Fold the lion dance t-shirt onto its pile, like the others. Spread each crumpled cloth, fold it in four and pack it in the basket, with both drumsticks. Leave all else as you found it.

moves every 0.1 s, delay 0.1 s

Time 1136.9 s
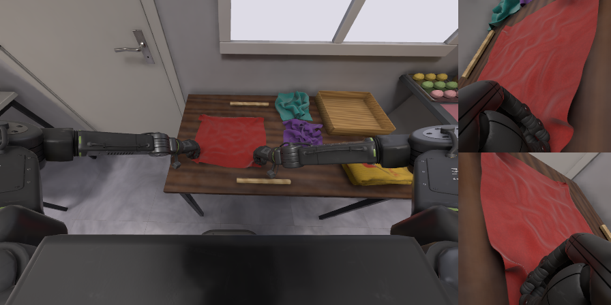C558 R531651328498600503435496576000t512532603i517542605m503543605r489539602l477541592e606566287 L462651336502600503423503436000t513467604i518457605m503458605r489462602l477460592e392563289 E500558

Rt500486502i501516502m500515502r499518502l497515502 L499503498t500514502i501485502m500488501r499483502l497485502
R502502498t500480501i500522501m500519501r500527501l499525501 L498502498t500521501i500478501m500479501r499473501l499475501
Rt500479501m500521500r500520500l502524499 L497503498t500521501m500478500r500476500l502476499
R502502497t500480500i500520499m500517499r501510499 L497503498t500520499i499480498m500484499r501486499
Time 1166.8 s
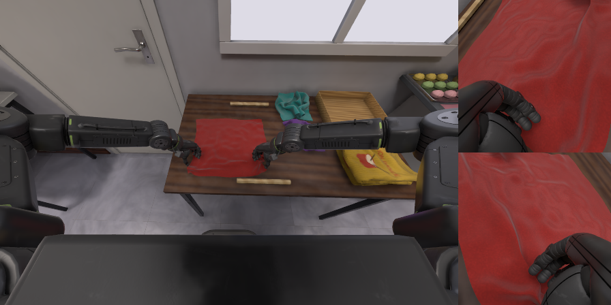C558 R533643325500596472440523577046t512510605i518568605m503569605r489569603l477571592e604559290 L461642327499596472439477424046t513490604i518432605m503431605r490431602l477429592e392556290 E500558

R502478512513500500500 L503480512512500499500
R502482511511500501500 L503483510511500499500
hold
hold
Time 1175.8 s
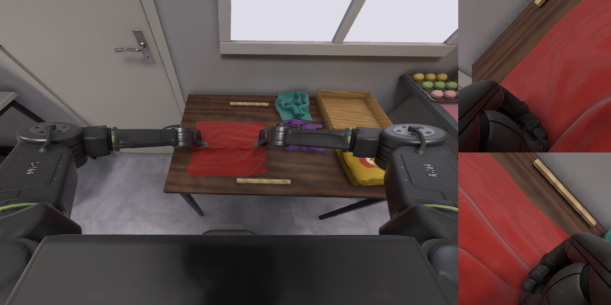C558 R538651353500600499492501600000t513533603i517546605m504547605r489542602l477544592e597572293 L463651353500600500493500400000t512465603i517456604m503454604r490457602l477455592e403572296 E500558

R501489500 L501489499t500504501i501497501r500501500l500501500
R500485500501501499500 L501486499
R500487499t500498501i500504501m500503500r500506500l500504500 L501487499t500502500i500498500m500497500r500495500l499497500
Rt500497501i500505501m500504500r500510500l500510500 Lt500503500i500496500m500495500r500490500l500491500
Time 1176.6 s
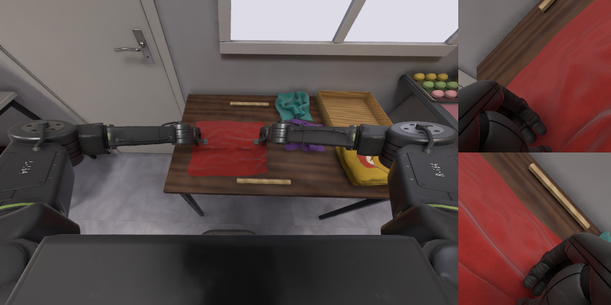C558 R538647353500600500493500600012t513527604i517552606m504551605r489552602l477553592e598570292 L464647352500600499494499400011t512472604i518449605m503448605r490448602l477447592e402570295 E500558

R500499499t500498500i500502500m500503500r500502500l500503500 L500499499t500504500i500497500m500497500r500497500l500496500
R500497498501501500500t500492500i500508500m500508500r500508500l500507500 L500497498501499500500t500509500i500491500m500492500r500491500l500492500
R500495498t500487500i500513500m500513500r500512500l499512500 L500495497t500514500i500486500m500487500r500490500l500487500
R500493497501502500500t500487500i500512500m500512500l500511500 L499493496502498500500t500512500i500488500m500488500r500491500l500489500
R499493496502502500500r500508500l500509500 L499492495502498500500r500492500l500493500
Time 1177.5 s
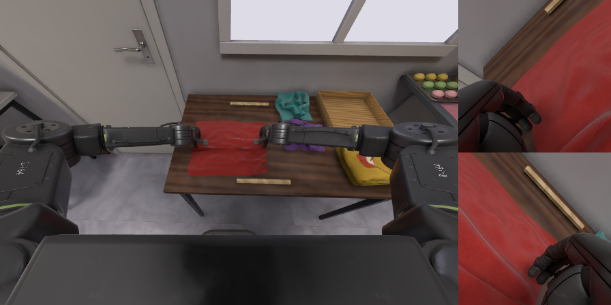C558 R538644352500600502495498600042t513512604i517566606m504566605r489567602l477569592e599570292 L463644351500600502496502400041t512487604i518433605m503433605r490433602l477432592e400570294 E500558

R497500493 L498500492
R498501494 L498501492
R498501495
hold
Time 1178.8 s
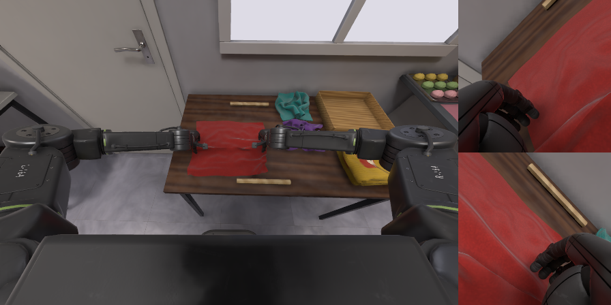C558 R537647349500600501496499600057t513505604i517574606m504574605r489574602l477575592e599572291 L463647348500600501497501400057t513495604i518426605m503425605r490425602l477424591e400572293 E500558

R499507500 L500508499
R500505499 L500505499
hold
R500501499
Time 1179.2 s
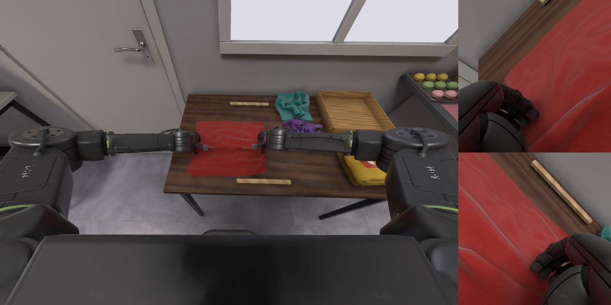C558 R537650349499600501496499600058t513504604i517574606m504574605r489575602l477576591e598573291 L463650348500600501497501400057t513495604i518426605m503425605r490425602l477424591e400573293 E500558

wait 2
L500500499
R500501499 L500501499
R500502499 L500503499
R500503499 L500504499
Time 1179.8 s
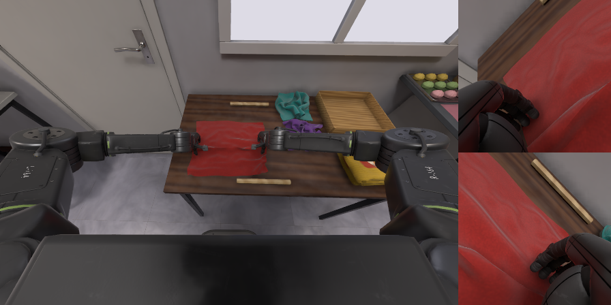C558 R537650349499600501496499600058t513504604i517574606m504574605r489575602l477576591e598574291 L463650348500600501497501400057t513495604i518426605m503425605r490425602l477424591e400573293 E500558

L500504499
R500503499 L500505499
L500504499
Lt500501501m500500501
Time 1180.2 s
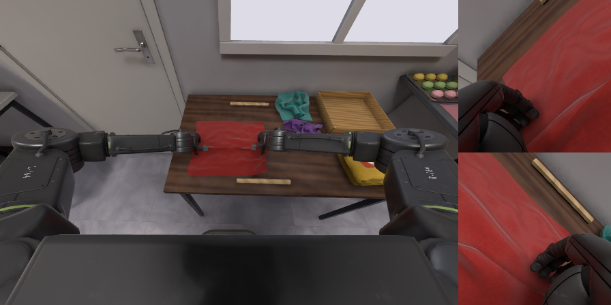C558 R537651350499600501496499600058t513504604i517574606m504575605r489575602l477576591e598574292 L463651348500600501497501400057t513495604i518425605m503425605r490425602l477424591e401574293 E500558

L500503499
hold
Lt500501500
Rm500501500 Lm501500501
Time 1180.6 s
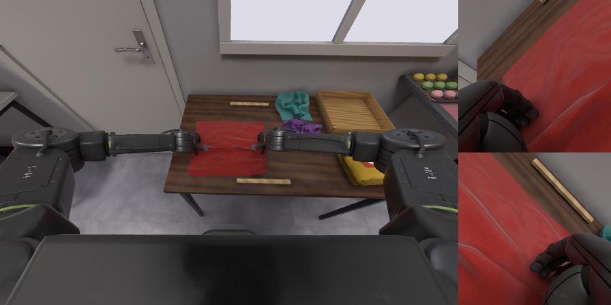C558 R537651350499600501496499600058t513504604i517574606m504574605r489575602l477576591e597574292 L463651349500600501497501400057t513495605i518425605m503425605r490425602l477424591e401574294 E500558

hold
Rt500501500
Lt500501500
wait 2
Rt500507500i500496499m500494500r500494500l500494500 Lt500496500i500506500m500506500r500505500l500507501
R500503500t500512500i500491499m500489500r500489500l500489500 Lt500490500i500512500m500511500r500511500l500513501
Rt500513500i500489500m500488500r500488500l500488500 L500503499t500489500i500513500m500512500r500512500l500512500
R500502500t500512500i500488500m500488500r500488500l500489500 L499503500499500500500t500489500i500512500m500512500r500512500l500509499
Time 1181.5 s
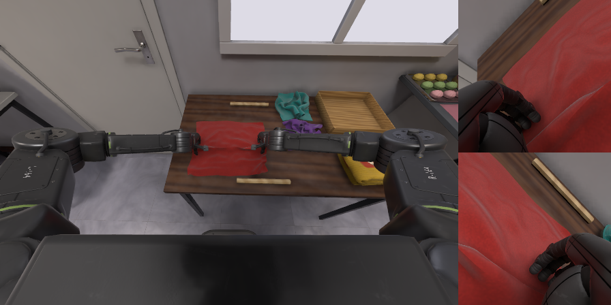C558 R537651350499600501496499600047t512508604i517568605m503568605r489567602l477567592e597574292 L463651349500600501497501400048t512493605i518434605m503432605r490432602l477434592e401574294 E500558

Rt501511500i500488500m500489500r500488500l500489500 Lt501489500i500512500m500512500r500512500l500510500
Rt501511500i500490500m500490500r500495500l500495500 Lt501489500i500505500m500510500r500506500l500505500
Rt501511500i500495500m500496500r500495500l500496500 Lt501489500i500505500m500505500r500505500l500505500
Rt501503500i501500500m500501500r500496500l500496500 L500502499t501495499i500503499r500505500l500504500
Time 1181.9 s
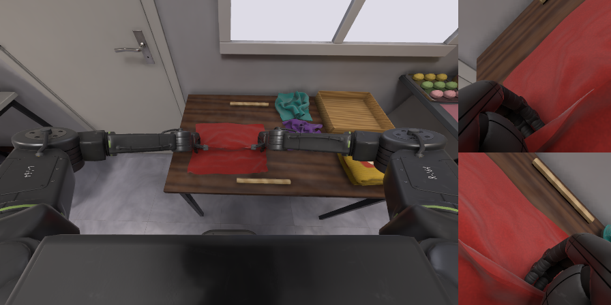C558 R537651350499600500496500600024t512518605i517555605m504555605r489555602l477557592e597574292 L463651349500600500497500400026t512484605i518445605m503445605r490444602l477443592e401574294 E500558

Rt501511497i500493498m500497499r500493500l500493500 Lt502484496i499510498m500505499r500508500l500507500
Rt502522493i500487496m500492498r500494500l500494500 L500503500t503474491i499516495m500509497r500507500l500507500
Rt503528489i499484494m500490497 Lt503474490i499515495m500509497
Ri499489496m500493498r500497500l500497500 Lt501484493i500511496m500506498r500504499l500504500
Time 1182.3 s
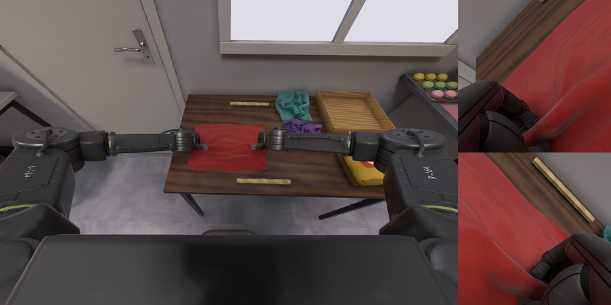C558 R537651350499600500496500600009t513529602i517548604m504552604r489549602l477551592e597574292 L463651349500600500497500400004t514469602i517454603m503450604r490451603l477450592e401574293 E500558

Rt502513494i500492497m500495499r500497500 L499501498t501491497i500508498m500503500r500504500l500503500
Rt502509497i500493499l500497500 L499502498t500495499i500506499m500502501r500504500l500503500
R500502500t501505499i500494499m500497500r500497500 Lt500498500i499504499m500501501r500503500l500503500
Rt500502500i500496500m500498501r500497500l500497500 L500503499t499499501i500504500m500501501r500504500l500504500
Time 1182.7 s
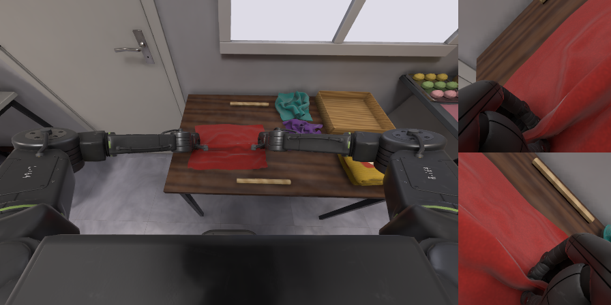C558 R537651350499600501496499600000t513534601i518546604m503547603r489546602l477547592e597574292 L463651349500600500497500400000t514467602i518456604m503455604r490457603l477455592e401574293 E500558

Rt500500501r500497500l500497500 Lt499501501i500503500
Rt500499501i500498501r501497499l500497500 Lt500501501l500503500
Rt500499501 Lm500501500r500502500
Rt500499501r500498500l500498500 Lt500501500i500501500
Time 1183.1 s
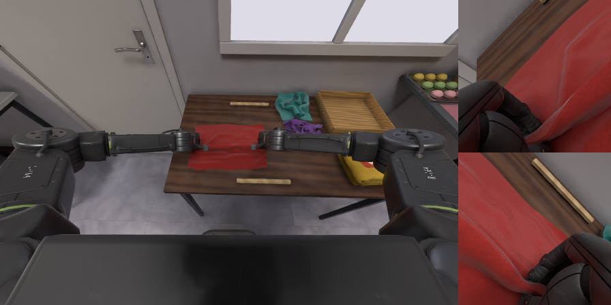C558 R537651350499600501496499600001t513531603i518544605m503546604r489542602l477544592e597574292 L463651349500600501497501400001t513470603i518458604m503456604r489460603l476458592e401574294 E500558

Rt500499500m500499500r500498500l500498500
Rr500498500 L500503499t500502501i500500501m500500501
R501503499t500499500
Ri500501500 Ll500501500
Rt500499501m500500501 Lr500501500
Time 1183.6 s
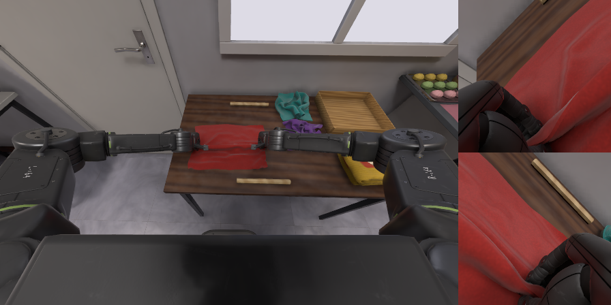C558 R537651350499600501496499600002t513530603i517543605m503545604r490540602l477542592e597574292 L463651349500600500497500400001t513471604i518459605m503456605r489461603l476459592e401574294 E500558

R500502500 L499503500m500501500
Rt500498501
R500503500r500499500
R500503500l500499500 L500503500
hold
hold
R500502500
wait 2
R500503500
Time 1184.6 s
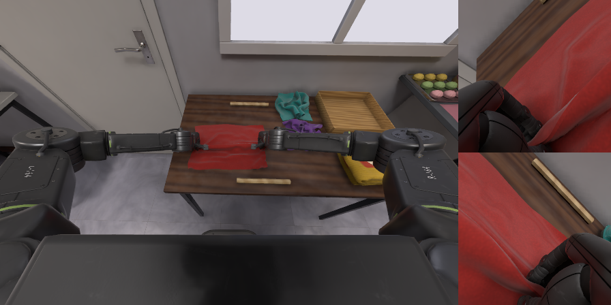C558 R537651351499600501496499600002t513530604i517544605m503544605r490539602l477541592e597574292 L463651349500600500497500400001t513472604i518459605m503457605r489462603l476460592e401574294 E500558

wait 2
R501502500t500501500i500499500m500499500 L500501500t500498500i500501500
R501501500t500505498i500497499 L500500500t500493499i500503499m500502500
R501500500t501511497i500494498m500497499 Lt501488497i499506498m500503499
R500500499t501513496i499493498 Lt501485494i499509496m501504498
Rm500497499 Lt501485495m501504498
Rt501513495i499493497r500499500l500499500
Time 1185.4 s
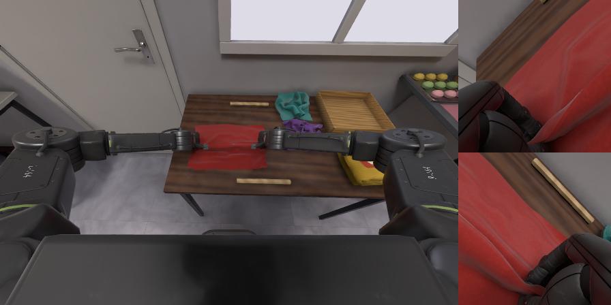C558 R537651350499600500496500600000t513531604i518543605m503543605r490539602l477541592e597574292 L463651349500600500497500400000t513470604i517458605m503458605r489462603l476460592e401574293 E500558

Ri500492497m501496498
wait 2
R500493499 L500494499
R500486500 L500488499
R500477500500500499500 L500481499
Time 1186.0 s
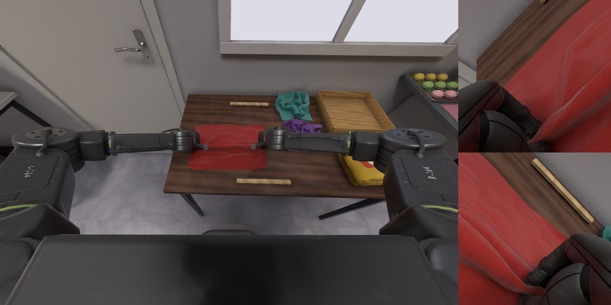C558 R537651350499600501496499600000t513531604i518542605m504543605r490539602l477540592e597574292 L463651349500600500497500400000t513469604i518458605m504458605r489462603l476460592e401574293 E500558

R501471500 L500476499
R501467500 L500471498
R500464500 L500468499
R499462503500499500500e505479502 L500465498e494481501
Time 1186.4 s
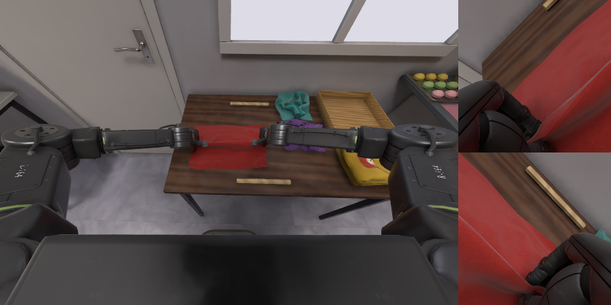C558 R537643350500600501496499600000t513531604i518543605m504543605r490539602l477540592e599571291 L463644349500600500497500400000t513469604i518458605m504458605r489462603l476460592e399571293 E500558

R498460506501498500500e505478502 L500463499501499500500
R497458512503495500500e503477503 L498459499503497500500
R495457518505492500500e502479503 L498457498505494501500
R493457524508489501500e498481505 L496454498507491501500
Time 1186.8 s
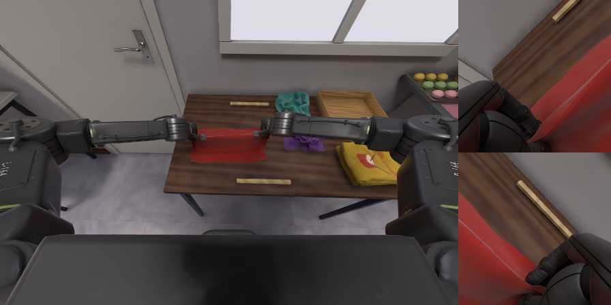C558 R536632352500600502494498600000t513531604i518543605m504543605r490539602l477540592e601564292 L463633349500600501498501400000t513469604i518458605m504458605r489462603l476460592e397565293 E500558

R491459529509488501500 L495455498509488501500
R489461532510487502500 L494458498509486501500e499482502
R488464533509487502500 L494462499510486502500e502478505
R486467534509486502500 L494465500509486502500e506473508
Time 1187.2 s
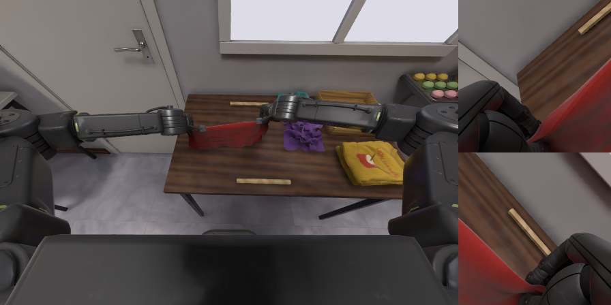C558 R534619361499600509483490598000t513531604i518543605m504543605r490539602l477540592e601559293 L461620349499600509509509401000t513469604i518458605m504458605r489462603l476460592e395560292 E500558

R484470535509486502500e491492507 L494469501508486503500e511460511
R481472537509486503500e483491513 L493471502508486502500e517447513
R479474538508486503500 L491472504508485503500e522437513
R477476539508486503500 L490474505508485503500e529437512
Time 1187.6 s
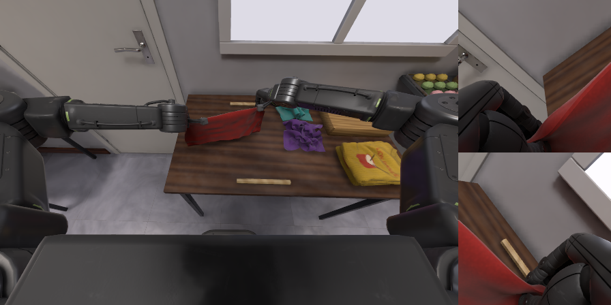C558 R529610372495598518469482593000t513531604i518543605m504543605r490539602l477540592e597556296 L459611349495598518523518404000t513469604i518458605m504458605r489462603l476460592e397550295 E500558

R475477539508486503500 L489476506507485504500e531441509
R475481538508486504500 L489480507506486504500e532447507
R475484537507487504500 L489483507506486504500e533456506
R476489535506488504500 L490487507506487504500e533464506
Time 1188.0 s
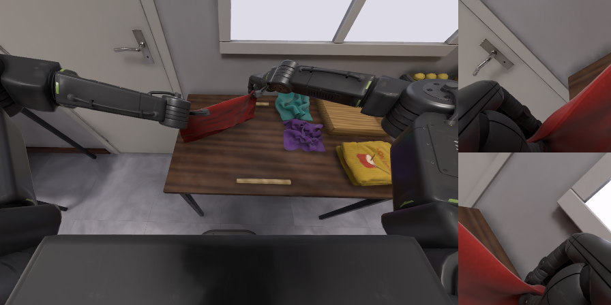C558 R522603384489597523456474586000t512531604i518542605m504543605r490539602l477540592e590552301 L456603351489596524536527411000t513469604i518458605m504458605r489462603l476460592e406532298 E500558

R477492533506489503500 L491490507506488503500e533471506
R479495530506490503500 L492494507505489503500e531477506
R481497527506491503500 L493496506504490503500e529483506
R482499523505492503500 L494498506504491503500e525488505
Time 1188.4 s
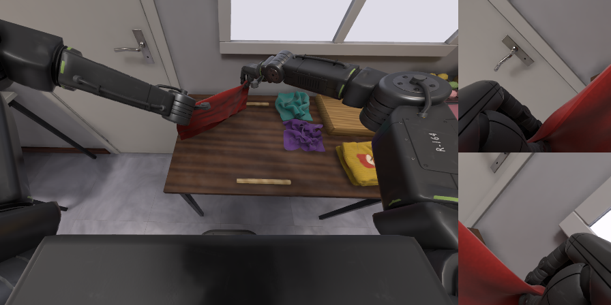C558 R515600395482595527446468578000t512531604i518542605m504543605r490539602l477540592e579553306 L453600354483594528546533418000t513469604i518458605m504458605r489462603l476460592e415522299 E500558

R484500519504493503500 L495498505503492503500e522492505
R489500512
hold
L499499500
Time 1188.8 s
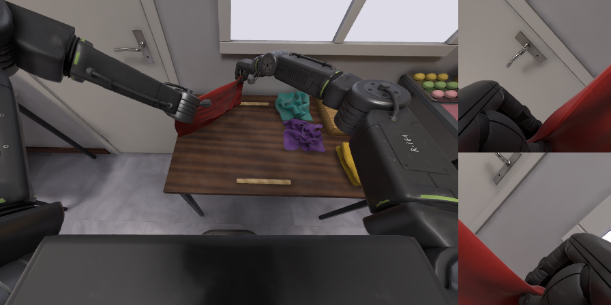C558 R510600402477593529441463572000t512531604i518542605m504543605r490538602l477540592e571558308 L451600356477593529552537423000t513469604i518458605m504458605r489462603l476460592e421518300 E500558

hold
hold
hold
hold
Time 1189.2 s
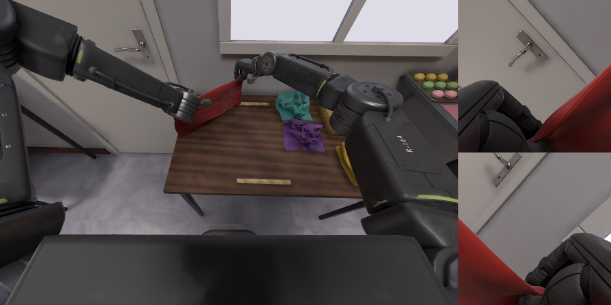C558 R509600402477593529441463572000t512531604i518542605m504543605r490538602l477540592e570559309 L451600356477593529553537424000t513469604i518458605m504458605r489462603l476460592e422518300 E500558

hold
R500499497
hold
hold
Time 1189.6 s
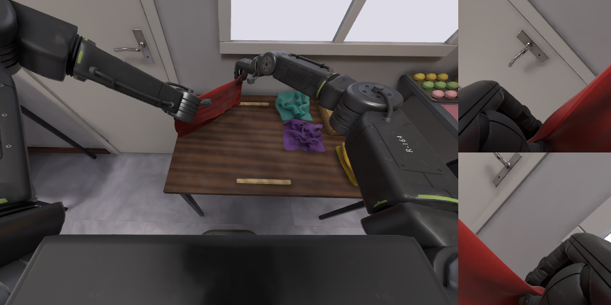C558 R509600402477593529441463572000t512531604i518542605m504543605r490538602l477540592e570559309 L451600356477593529553537424000t513469604i518458605m504458605r489462603l476460592e422518300 E500558

R500499497
hold
hold
hold
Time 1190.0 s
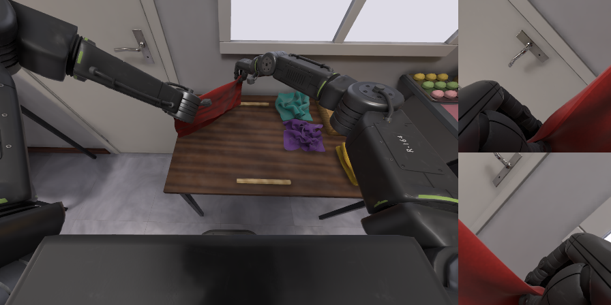C558 R509600402477593530441463572000t512531604i518542605m504543605r490538602l477540592e570559309 L451600356477593529553537424000t513469604i518458605m504458605r489462603l476460592e422518300 E500558

hold
hold
hold
R501504497 L501505498e505502503
R501510496499500499500 L502511497500500499500e510502504
